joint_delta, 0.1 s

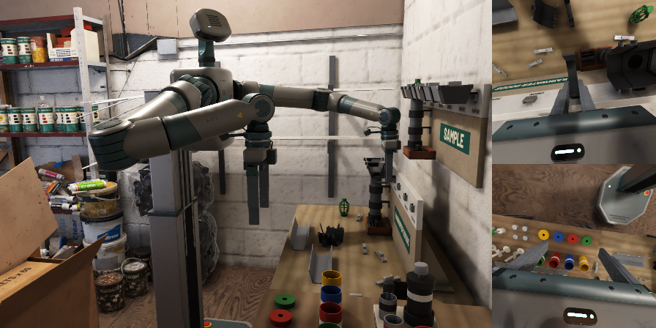R joints -30 74 36 132 83 -103 32, 337 -512 341, 0 0 -100, 0 100 0, 128. L joints 84 29 -98 68 -91 77 -140, 740 232 265, 3 0 -100, 0 100 0, 21. Torso joints 857. Base. Camera 522 -1449 640, -22 96 -18, 98 22 -3

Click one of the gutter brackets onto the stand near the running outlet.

R500498505501502496499500 L503503500510499502507513 T499 B500500500
